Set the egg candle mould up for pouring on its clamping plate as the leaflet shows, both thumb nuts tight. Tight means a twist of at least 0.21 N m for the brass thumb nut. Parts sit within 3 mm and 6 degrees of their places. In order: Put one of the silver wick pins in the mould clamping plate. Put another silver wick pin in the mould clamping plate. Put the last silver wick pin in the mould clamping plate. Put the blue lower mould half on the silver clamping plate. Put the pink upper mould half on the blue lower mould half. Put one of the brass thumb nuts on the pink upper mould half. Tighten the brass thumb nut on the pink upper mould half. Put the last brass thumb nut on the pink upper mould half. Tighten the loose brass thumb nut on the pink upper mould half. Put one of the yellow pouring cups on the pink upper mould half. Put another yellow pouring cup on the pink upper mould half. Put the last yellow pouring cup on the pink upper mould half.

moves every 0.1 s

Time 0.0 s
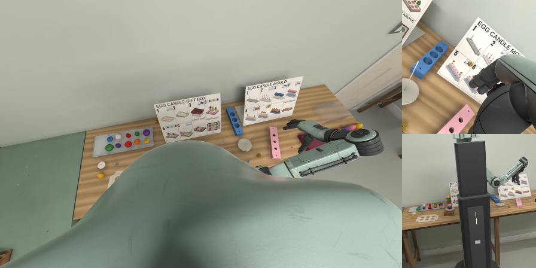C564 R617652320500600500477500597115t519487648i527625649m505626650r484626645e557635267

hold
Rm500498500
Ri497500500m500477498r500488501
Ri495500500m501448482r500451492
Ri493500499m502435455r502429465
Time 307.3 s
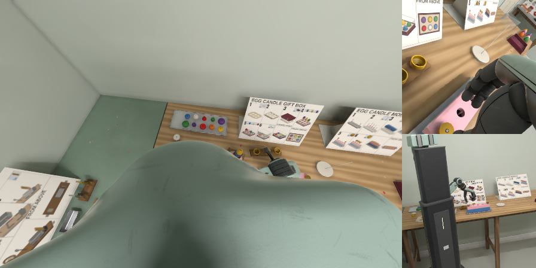C564 R601680285500600500598501520048t519523649i531590650m508590650r487548580e499659248

R490508501501488500500
R492510501501492500500
R495511501500495500500
R498509500
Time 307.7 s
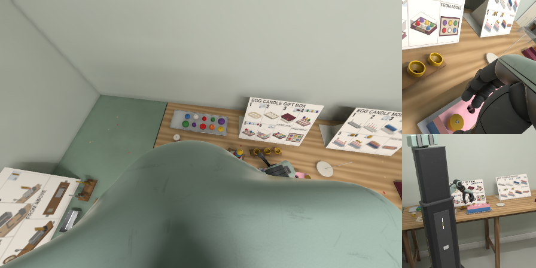C564 R597684285500600500594500533048t519523649i531590650m508590650r487548580e494659246

R500504500500499500500
hold
hold
R500506500t500502500i500498500m500498500
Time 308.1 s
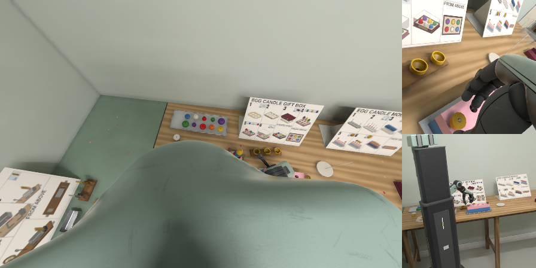C564 R597685285500600500594500534048t519523649i531590650m508590650r487548580e494659246

R500513500t500505500i500495500m500495500
R500514499i500495500
R500512499t500504500i500495500m500495500
R500507500500501500500t500504500i500495500m500495500
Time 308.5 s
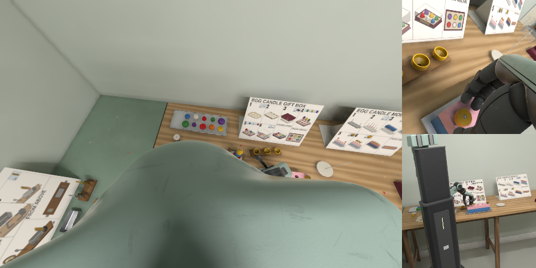C564 R597691285500600500594500534038t519527649i531585650m508585650r487548580e492659246

Ri500495500m500495500
R500500500t500504500i500495500m500495500
Rt500504500i500494500m500495500
R500500500500501500500t500504500i500494500m500495500
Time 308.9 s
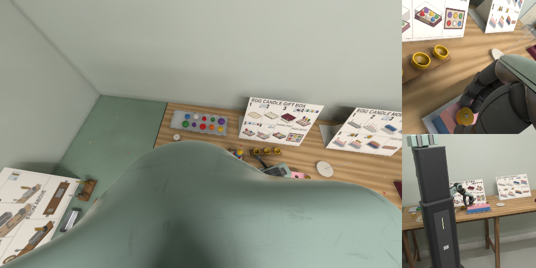C564 R597691285500600500594500533028t520531649i531578650m508579650r487548580e492659246

R500500500t500504500i500494500m500495500
Rt500504500i500494500m500495500
R500500500500502500500t500499500i500494500m500495500
R500500500500508500500t500505499i499497499m500498499
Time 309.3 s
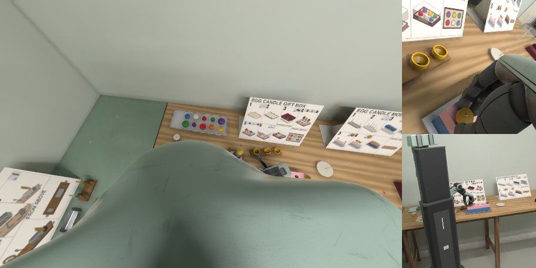C564 R597691285500600500595500531021t520533649i531573651m508574650r487548580e492659246

R499500500500516500500t501517496i498492497m500494497r500500497
R499500500500523500500t503528491i498489495m499490495r500500496
R499500500500528500500t504530490i498486495m499487494
R500500499500530500500t506529490i497485495m499484493r500500496
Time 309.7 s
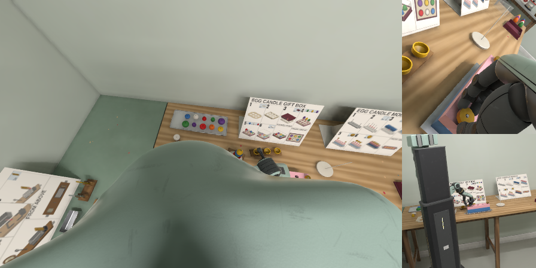C564 R597692285500600500600500499017t516537648i532571650m508574650r487548576e493659245

R501499499500532500500
R501499499499534500500t510527491r500500497
R500499499499536501500r500501497
R499499498500532501500t513528490i497488495r500501497
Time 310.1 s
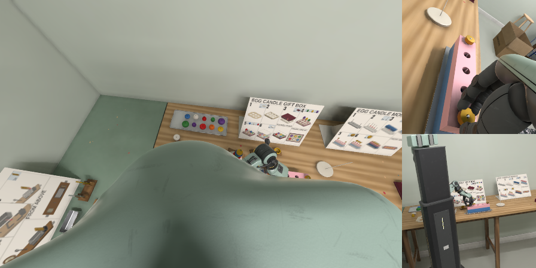C564 R597691285500600500587500450015t512538648i531569650m509574650r487549573e500659250

R499499498500525501500
R499499498499516501500t515528490m498483492r500501497
R499499498499507501500
Rt517528490r500501497
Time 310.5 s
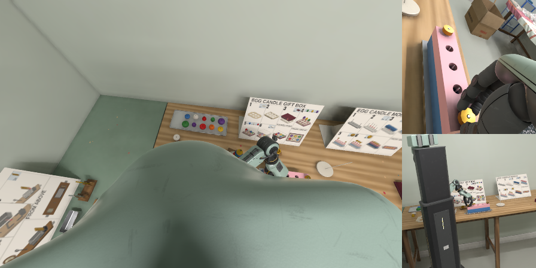C564 R597691285500600500572500431014t512538648i532568649m508574650r487550569e506658254

hold
R500499499500500500500t518528490r500501499
hold
Rt519528490
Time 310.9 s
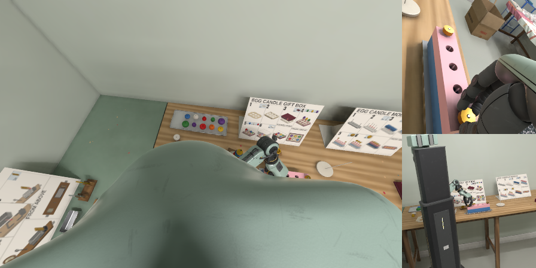C564 R598691286501600500572499431015t513538648i532569649m507574650r487551567e506658254

hold
hold
R500500500500500500500
Rt518529489i496488495
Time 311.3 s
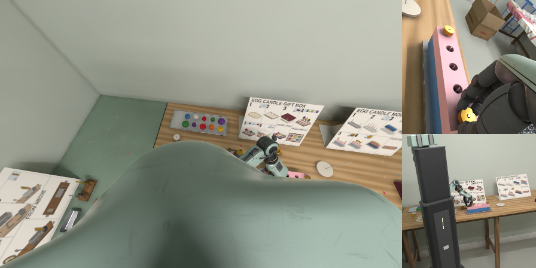C564 R598692286501600500573499432015t515537648i532569649m507574650r487551567e506658254

hold
hold
R500499498t512519494i498491497m500489495
R499499497500501501500t503504499i500498499m500497499
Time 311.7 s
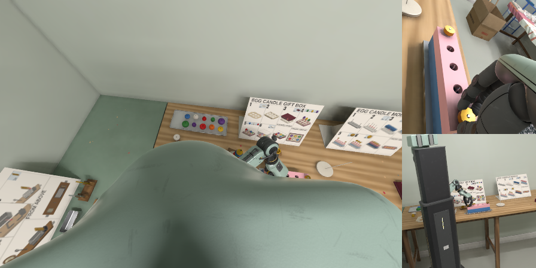C564 R597691285501600500573500432016t516537648i532570650m507574650r487551567e505658254

R499498497t499500500i501500500m500501500
Ri499500500
R499498498t500501500i499500500
R499497499500502500500t501501500
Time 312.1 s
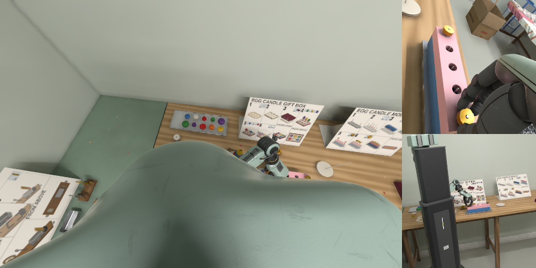C564 R597691285500600500573500431020t515535649i532572650m507575650r487551567e506658254

R499496499t501499499i499502499m500503500
R499493499500501500500t501500499i499500499m500502500
R499489499t501496499i499504499m500505500r500499501
R499487500t502494500i500510500m500507500r500498506
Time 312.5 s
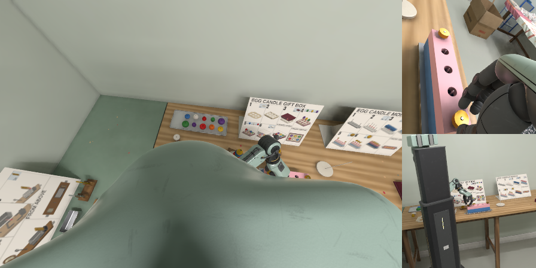C564 R597687285500600500572500430025t516533648i531574649m507579650r487551568e507658255

R500492501t503491501i500513501m501510500r500497508
Rt503490501i500513501m501511500r500498508
Rt502490501i500511501m501510500r500499506
Rt501494500i500507500m500506500r500500504
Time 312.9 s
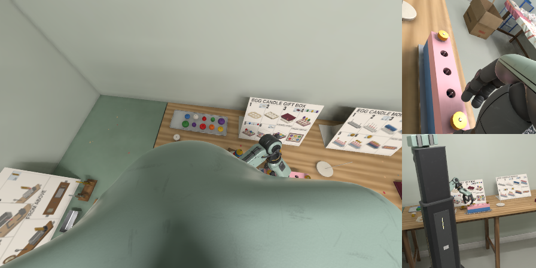C564 R597686285500600500572500430051t519521649i531590650m508592650r487548578e507658255

hold
hold
Rt500498500i499503500m500498499r500500501
Rt500491502i497511502m499484492
Rt500480502i495518502m499466472
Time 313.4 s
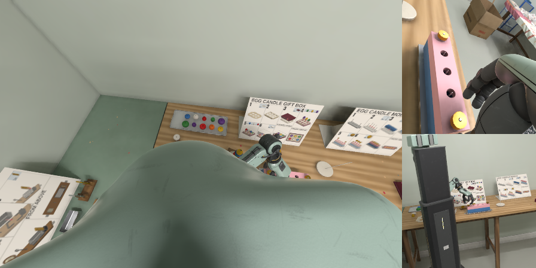C564 R597686285500600500572500430058t519515650i529599651m508583645r487548580e507658255

Rt501477501i493524500m499466455
Rt500477497i493521497m499477452
Rt500485497i494515496m500491471
Ri496507498m501497490
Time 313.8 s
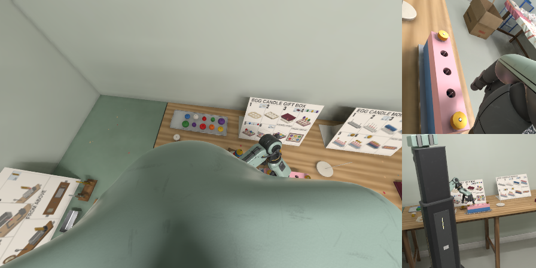C564 R597686285500600500572500430080t519489648i522623649m507553595r487548580e507658255

Ri497503499m501499494
hold
Ri499498501
R501497500501499500500t500503501i500491502
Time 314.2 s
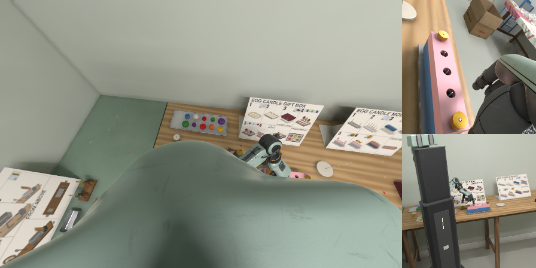C564 R597686285500600500572500430082t519487648i520624649m508552590r487548580e507658255

R503492501502497499500t500507501i500487502
R505490503503495498500t500510501i500490500
R507491504503492497500t500511501i500494499
R510493505505489496500t500510500i500495499
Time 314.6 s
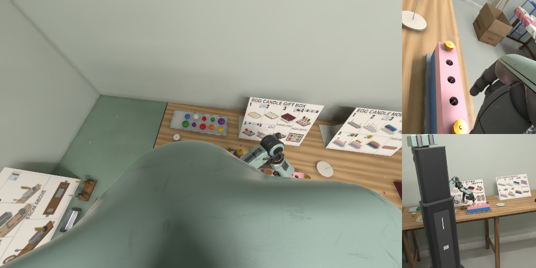C564 R600682287503600505579501438063t519499649i520610650m508552590r487548580e507658255

R513495507506486495500t500511500i500492500
R514495508507484495500t500510500i500490500
R514496508507484496500t500510500i500489500
R515497507507484496500t500510500i500496500
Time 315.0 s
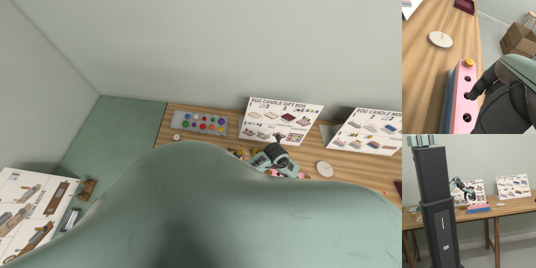C564 R607680291506599516591501458045t520511649i520598650m508552590r487548580e505658252

R516498508507483496500t500508500i500496500
R516499508508483497500t500500499i500496500
R515500508508484498500t500509499i501485499m500500497r500500498
R516500508507484498500t500501500i500498500m500501500r500501500
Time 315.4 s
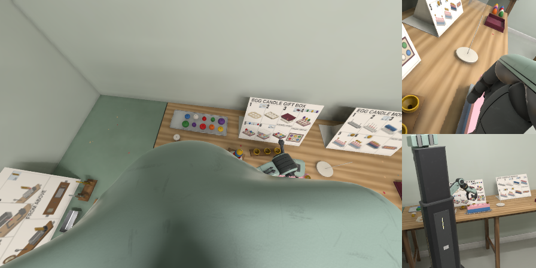C564 R613679295504596528599501483033t520518648i520589650m508552588r487548579e506658251

R516501508507483498500t500506500i500496500m500501500r500501500
R516502508507483499500t500498500i499507500m500500502r500500501
R516503508506483500500
R517503508506483500500
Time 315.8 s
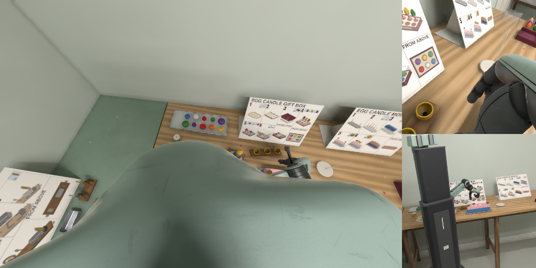C564 R620680299496593537600501510036t520518648i519594650m508552590r487549580e513657251

R517504509506483501500i500501500
R516505509506483501500
R516505509506483501500
R515506509506483502500
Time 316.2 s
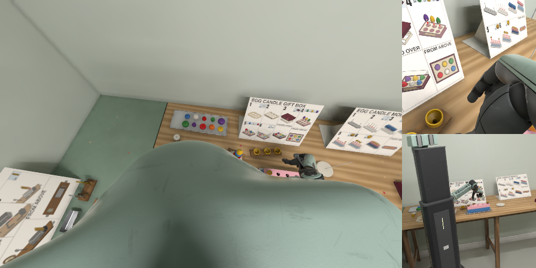C564 R627682304483589542593500536036t520518648i519594650m508552590r487548580e525654252

R515507510506483502500
R514510511505483503500
R513511513505484503500
R512513513505485503500
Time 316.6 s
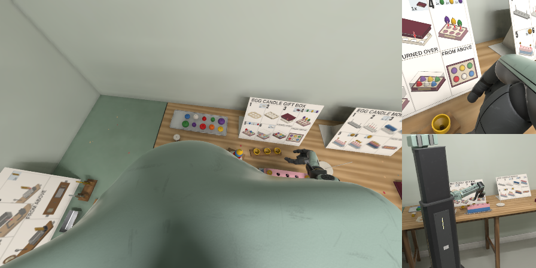C564 R632687309468585543581500559036t520518648i520594650m508552590r487548580e541648252

R509515513504486503500
R505516513504488503500
R500519514503490502500
R497519513502493501500
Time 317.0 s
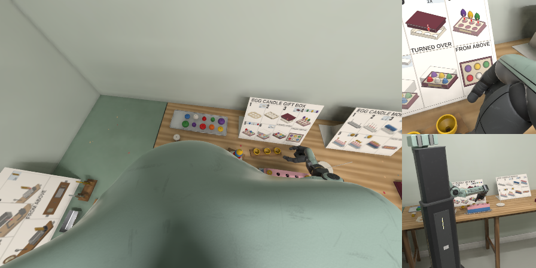C564 R633694315457581541569500572036t520518648i520594650m508552590r487548580e555639255

R495515509501497501500
R495510505
R497504502
hold
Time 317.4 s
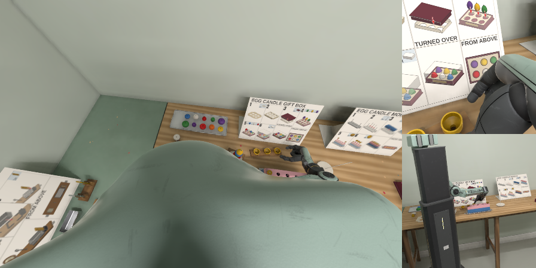C564 R632698317456580540568500573036t520518648i520594650m508552590r487548580e556638256

R500500500
hold
R499503502t500503500i500497500
R496508505m500500499
R494514508t500507500i500494500m500500497r500500497
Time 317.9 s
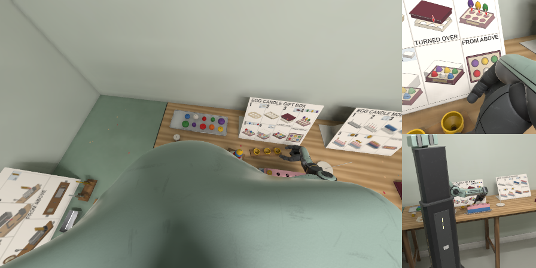C564 R631700318456580540568500573034t520520648i520593650m508552590r487548580e556639256

R491519510500500499500t500502500i500498500m499500500r500500501
R491519511t500502500i500497500m500500501r499500500
R492515508t500498500i500501500r500500502
R495508504
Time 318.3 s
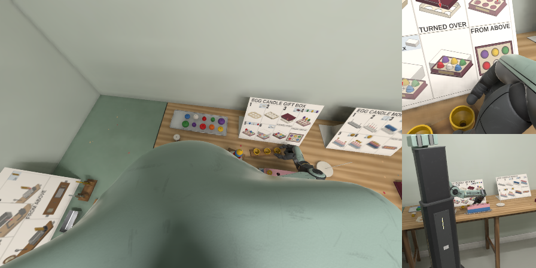C564 R628707322457581540568500573029t520523648i520590650m508552589r486548579e554639258

R497504501
hold
hold
Rt500503500i500497500
Rt500507500i500494500
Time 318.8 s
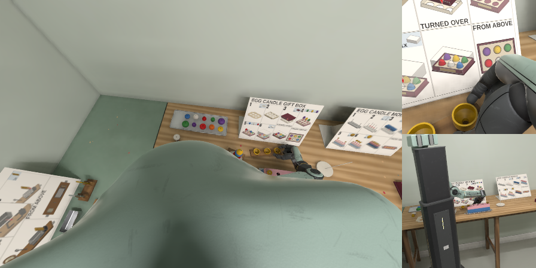C564 R627708323457581540568500573031t520521648i520590650m508552590r487548580e554640258

Rt500510500i500490500
Rt500511500i501489500
Rt500502500i500496500m500500499r500500499
Rt501505499i501494499m500500496r500500496
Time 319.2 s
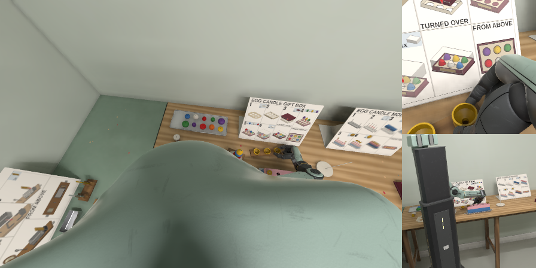C564 R627708323457581540568500573019t520529649i520583651m508552589r487548580e554640258

Rt501506498i501493498
Rt501510498i501491498m500500496r500500496
R500499500m500500496r500500497
R500496500m500500496r500500497
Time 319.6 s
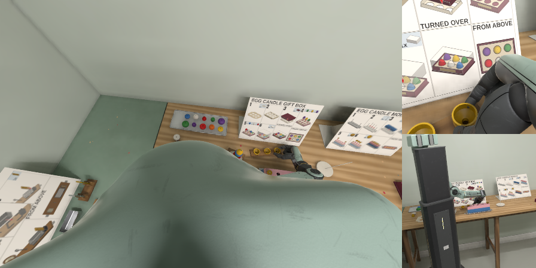C564 R627708323457581540568500573019t520529648i520582650m508553584r487549575e554640258

R500493500m500500496r500500497
R500490500m500500496r500501497
R500487500
R500485500500499500500m500500496r500501497
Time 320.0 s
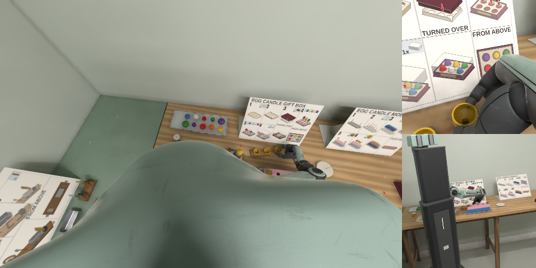C564 R627704323457581540568500573019t520530648i520582650m508553579r487549571e552641258

R499488500
R499494500m500501497r500501497
hold
hold
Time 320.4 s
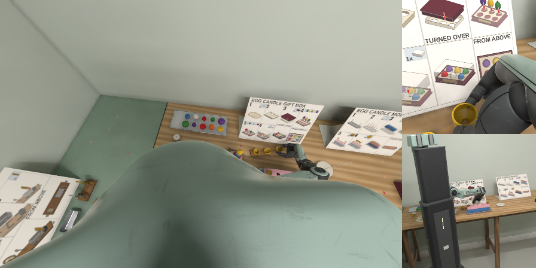C564 R627701323457581540568500574019t520530648i520582650m508553576r487550568e552641258

R501494499500502500500r499501499
R501487497500504500500
R500484493500507500500
R500483490500511500500
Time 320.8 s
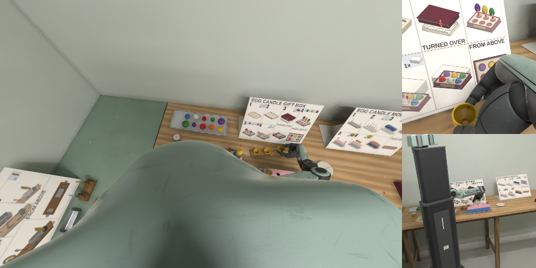C564 R627696321459581542572500569019t520530648i520582650m508554576r486551567e548644257

R501484487500514501500
R501486485500516501500
R501487485500517500500
R501487485500517500500
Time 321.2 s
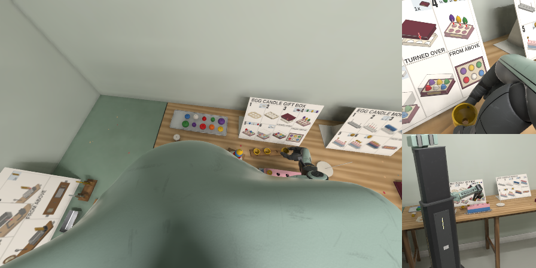C564 R629690315471581551587500550019t520530648i520582650m508554576r486551567e536650253

R501488485500517500500
R501490485500517500500
R501491485500517500500
R501491485500517500500
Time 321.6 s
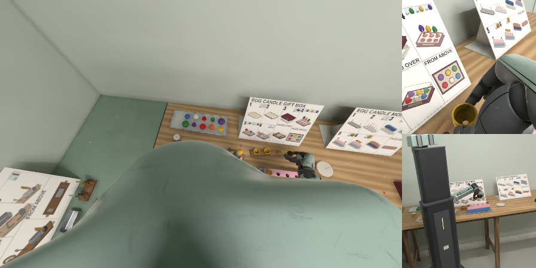C564 R630685309485581557597500525019t520530648i520582650m508554576r486551567e526654251

R500491485500518500500
R500491486500518500500
R501492486500517500500
R501492486500517500500
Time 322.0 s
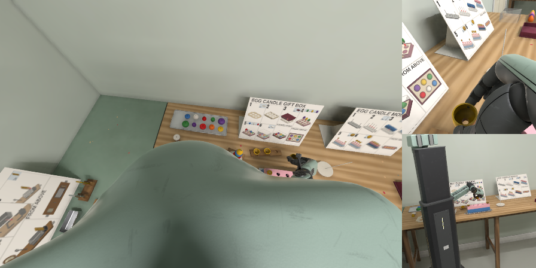C564 R631681302501581559600500498019t520530648i520582650m508554576r486551567e518656250

R501493486500518500500
R501493486500518500500
R501494486499517500500
R501494487499517500500
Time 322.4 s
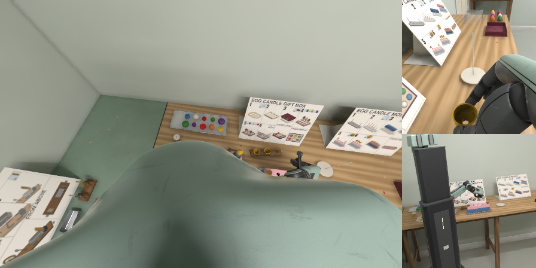C564 R632677295517581557596500471019t520530648i520582650m508554576r486551567e512657250

R501495486500518500500
R501496486500518500500
R501497487500517500500
R501498487499517500500
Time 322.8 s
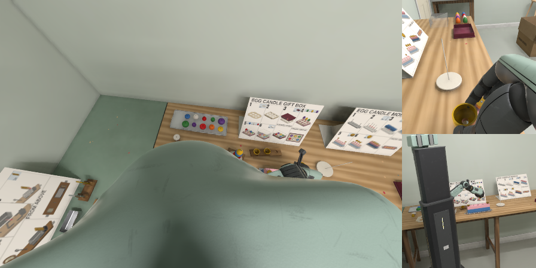C564 R633675289532580550584501446019t520530648i520582650m508554576r486551567e509658251

R502500487499518500500
R502502487500518500500
R502505488500516500500
R501509490499514500500
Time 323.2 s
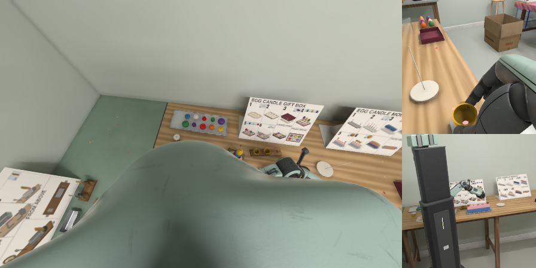C564 R634676282544580540567500426019t520530648i520582650m508554576r486551567e509658251

R501515492499511501500
R501519494500509501500
R501518496500505500500
R500514498
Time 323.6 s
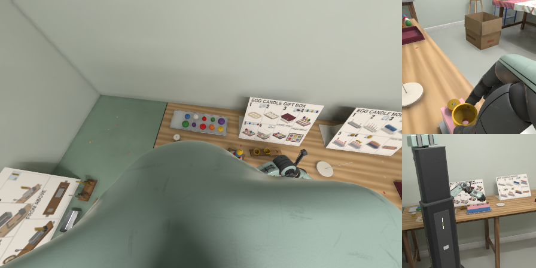C564 R635683279549581534557500418019t520530648i520582650m508554576r486551567e509658252

R499508499500501500500
hold
hold
hold
R501503500
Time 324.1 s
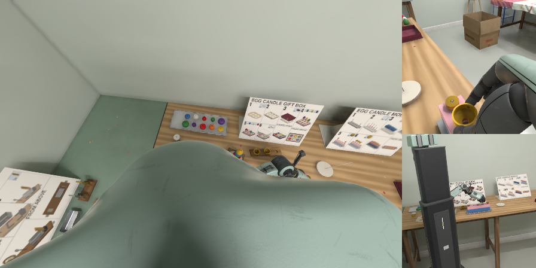C564 R635685279549581533556500417019t520530648i520582650m508554576r486551567e508658252

R501506500
R501507500
R500507500
R500507500
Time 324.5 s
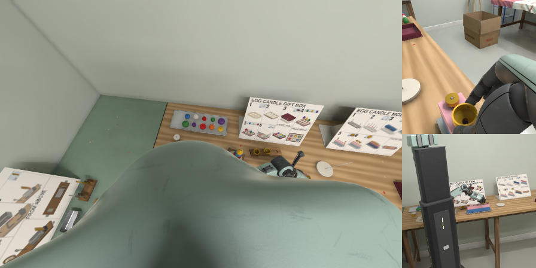C564 R635688279549581533556500417019t520530648i520582650m508554576r486551567e508658252

R500506500
R499505499
R499504499t500507499i501494499
R500503500t500502500i500498500
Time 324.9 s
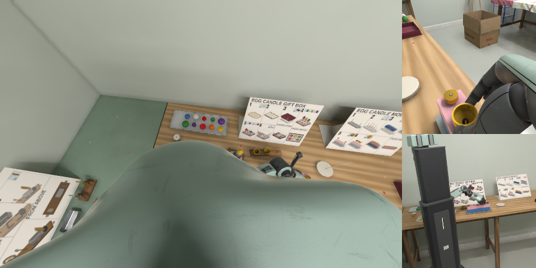C564 R635691279549581533556500417019t520530648i520582650m508554576r486551567e508658252

R500501500500501500500t500499500i500501500
R500500500500500500500
Rt500501500i500499500
R500496500t500501500i500499500
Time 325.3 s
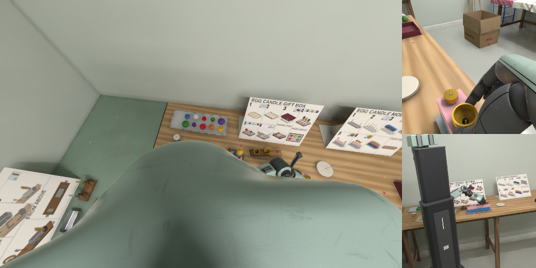C564 R635691279549581533556500417022t520528649i520584650m508554576r486551567e508658252

R499490500t500499500i500501500
R497484499t500495500i499506500m500500501r500500501
R495481497t500490499i500511499m500499506r500498506
R492482494t500490500m500500507r501497508
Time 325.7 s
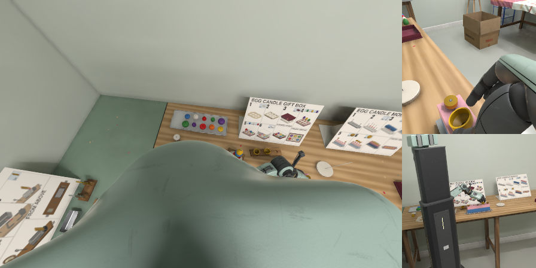C564 R634685278549581533556500417028t520524649i519589650m508553577r486551569e508658251

R488486492t500494500i500506500m500500507r501497508
R488492492m500500507r501499506
R491496494m500499506r500500504
R495499497m500499505r500500503
